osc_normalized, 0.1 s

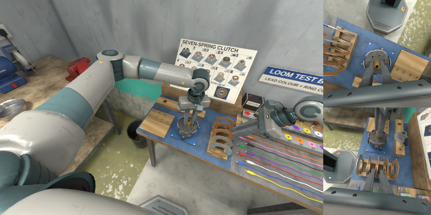R 549 -188 117, 4 50 -87, 100 -9 0, 18. L 548 31 94, 0 0 -100, -44 90 0, 24. Base. Camera 131 26 632, 63 24 -74, 35 -94 0

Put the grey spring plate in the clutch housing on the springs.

[0.000, 0.000, 0.000, 0.000, 0.000, 0.000, 0.72, 0.000, 0.000, -0.017, 0.000, 0.000, 0.000, 0.76, 0.000, 0.000, 0.000]
